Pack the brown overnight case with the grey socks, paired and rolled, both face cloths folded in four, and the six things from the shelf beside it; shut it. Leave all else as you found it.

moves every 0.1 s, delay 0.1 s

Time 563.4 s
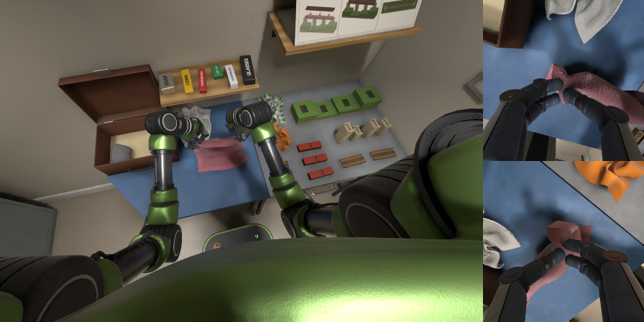C566 R493677362497599510581508442000t500493641i512510645m488508644e543653273 L453677353498599511587497549000t500508641i512491644m488490644e441651256

R496513515502499501500 L496513515502501501500
R496513515502499501500 L496513515502501501500
R497513514502499501500 L497513514502501501500
R497514512502499500500 L497514512502501501500
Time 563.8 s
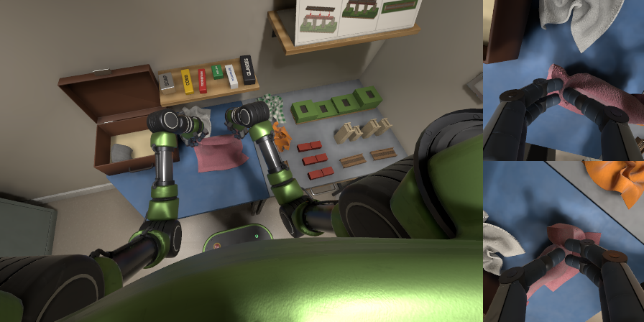C566 R492682368497599512581510443000t500493641i512510645m488508644e542652275 L452682358497599513588496548000t500508641i512491644m488490644e441650259

R498514510503498500500 L498514510502501500500
R498515507 L498515507502502500500
R499515503502498500500 L499515503502502500500
R500515499501498500500 L500515499502502501500
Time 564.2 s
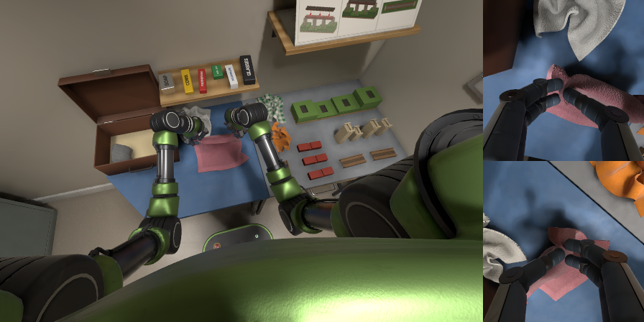C566 R491687372497599515583511445000t500493641i512510645m488508644e542652276 L451687362497599515588496547000t500508641i512491644m488490644e440650261

R501515495501498500500 L501515495501502501500
R502513494501498500500 L502513494500503501500
R502510494500498500500 L502510494
R501506496 L501506496
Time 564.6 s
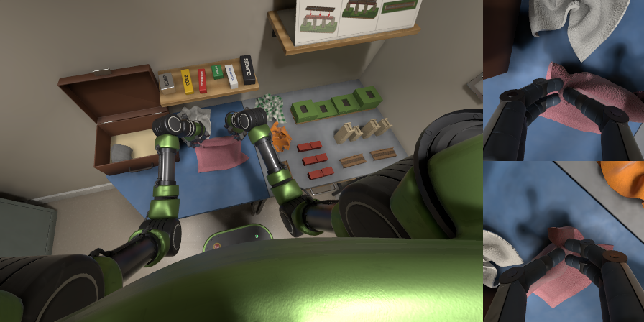C566 R491692371496599516584512447000t500493641i512510645m488508644e543652275 L451692362496599516590496544000t500508641i512491644m488490644e440650259

hold
hold
hold
R501498496 L501498497500501500500
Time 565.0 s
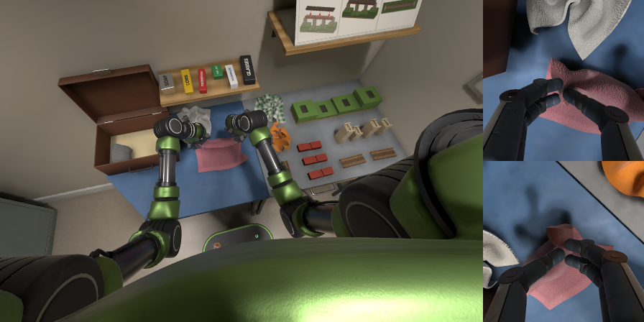C566 R491694371496599515584511448000t500493641i512510645m488508644e543652274 L451694361496599516590496543000t500508641i512491644m488490644e441650259

R503497494499500500500 L502497494499501500500
R504496490498500499500 L504496491498502500500
R506495489497500499500 L505495489497502499500
R506496487497500499500 L505495488497503499500
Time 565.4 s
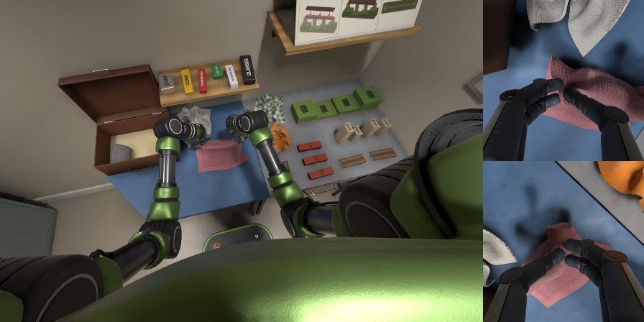C566 R492693369497599514584510447000t500493641i512510645m488508644e543652273 L452693359497599514591497542000t500508641i512491644m488490644e441650258

R507497486497500499500 L505496487496503499500
R507498485496500499500 L506498487496503500500
R507498485496500499500 L506499487496503500500
R506500486497500499500 L506500487497503500500
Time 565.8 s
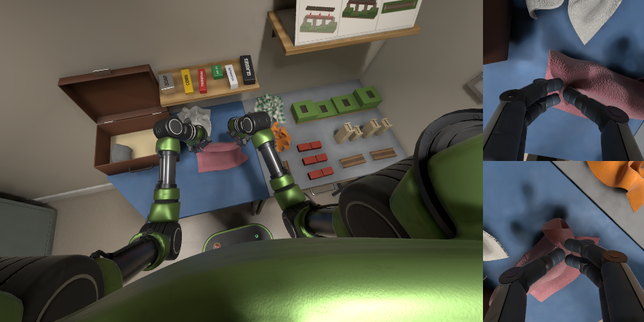C566 R494692364498599510585507447000t500493641i512510645m488508644e544653271 L454692355498599510592498539000t500508641i512491644m488490644e441651257

R506503485497500499500 L505502487497503499500
R506505485 L505505487
R506507485498499500500 L505508487498502500500
R506509486498499500500 L505510487498503500500
